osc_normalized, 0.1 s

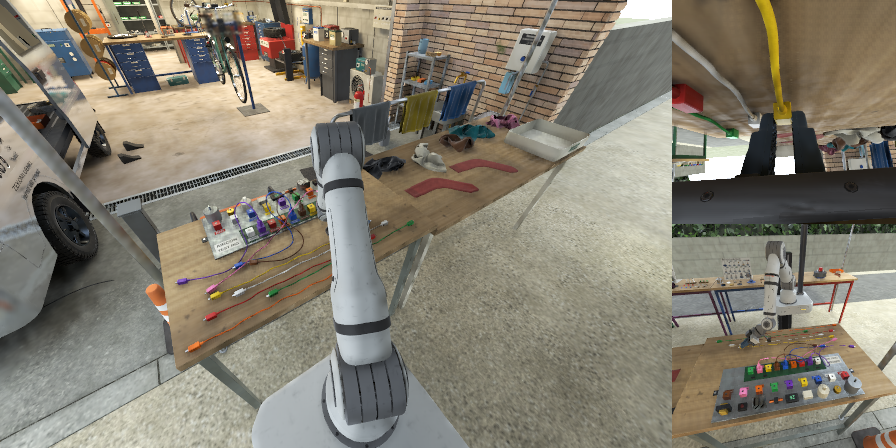R 531 -383 32, -1 -78 -63, 100 -1 0, 13. Base. Camera -6 105 708, 60 -39 -70, -54 -84 0

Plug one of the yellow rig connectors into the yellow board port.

[0.007, 0.006, 0.093, 0.078, -0.051, -0.044, 0.99, 0.000, 0.000, 0.000]
